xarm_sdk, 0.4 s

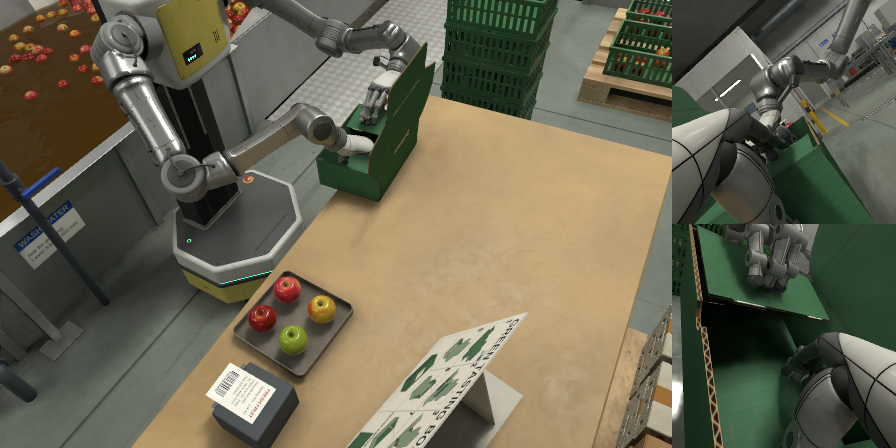R 666 -42 817, 1 1 -100, 66 75 1, 89, tips 10 -2 133, 25 103 136, 6 104 134, -11 104 131. L 622 107 873, 3 -58 -81, -4 81 -58, 87, tips 11 -2 134, 25 -109 136, 7 -100 135, -11 -101 131. Base. Camera 1242 -938 1812, -40 52 -75, 85 52 -10
right.set_servo_cartesian([666.5, -42.3, 817.0, 179.2, 0.4, 138.4])
right.set_gripper_position(733)
right.move_thumb(10.0, -2.1, 133.2)
right.move_index(24.5, 103.2, 135.5)
right.move_middle(6.4, 103.8, 134.4)
right.move_ring(-11.4, 104.3, 131.3)
left.set_servo_cartesian([621.8, 106.8, 873.3, -144.5, 0.3, -176.9])
left.set_gripper_position(709)
left.move_thumb(10.6, -1.7, 134.3)
left.move_index(25.0, -109.1, 135.9)
left.move_middle(6.7, -99.9, 135.0)
left.move_ring(-11.2, -100.7, 131.4)
base.move(0.0, 0.0, 0.0)

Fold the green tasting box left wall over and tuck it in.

right.set_servo_cartesian([665.4, -43.9, 806.1, 179.5, -0.1, 138.4])
right.set_gripper_position(713)
right.move_thumb(10.0, 0.6, 133.8)
right.move_index(24.5, 102.5, 135.5)
right.move_middle(6.4, 103.6, 135.5)
right.move_ring(-11.4, 104.5, 131.3)
left.set_servo_cartesian([622.6, 105.5, 857.9, -155.4, 0.2, -177.0])
left.set_gripper_position(633)
left.move_thumb(10.2, -8.1, 134.7)
left.move_index(25.0, -105.7, 137.0)
left.move_middle(6.7, -95.7, 135.9)
left.move_ring(-11.3, -100.1, 131.3)
base.move(0.0, -0.1, 0.0)
